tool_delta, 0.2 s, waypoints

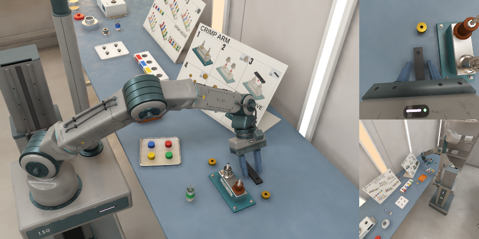R 240 914 806, 20 88 -43, -91 0 -42, 42. Base. Camera 929, 0 65 76, 100 0 0

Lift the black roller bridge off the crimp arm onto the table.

R502500498500500500501
